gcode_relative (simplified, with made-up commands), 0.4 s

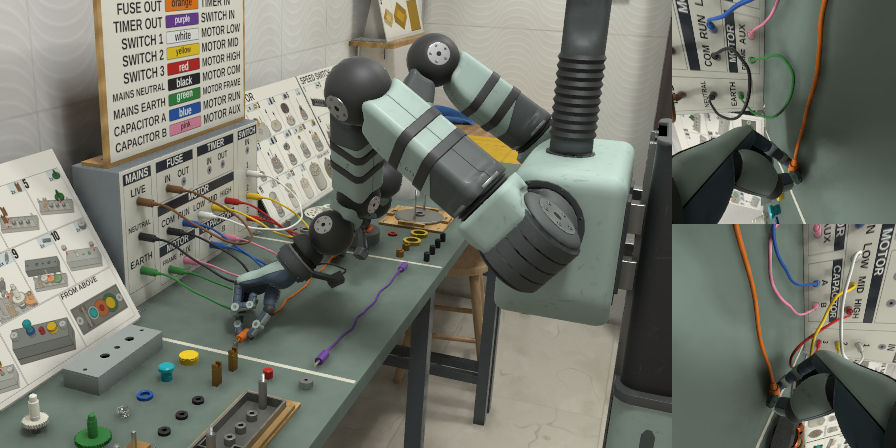R 488 -191 12, 2 -59 -81, 100 1 2, 1, tips 12 30 104, 13 50 106, 5 37 53, -8 34 48. L 486 193 12, 3 59 -81, -100 3 -2, 1, tips 13 -30 104, 13 -49 106, 5 -37 54, -8 -35 48. Base. Camera -45 1185 566, 34 -88 -32, -93 -37 3

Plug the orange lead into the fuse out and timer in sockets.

T1 G91 G1 X2.9 Y1.5 Z47.9 A0.9 B-0.3 C4.7 S0.0
T1 M100 (thumb) 0.0 -2.7 1.3
T1 M100 (index) -0.7 3.4 1.0
T1 M100 (ring) 0.0 0.9 0.2
T2 G91 G1 X2.0 Y-3.0 Z49.8 A-0.9 B-0.6 C-4.7 S0.0
T2 M100 (thumb) -1.5 5.5 1.9
T2 M100 (index) -0.8 -5.1 1.4
T2 M100 (middle) 0.0 -1.1 -0.7
T2 M100 (ring) 0.0 -0.9 -0.8
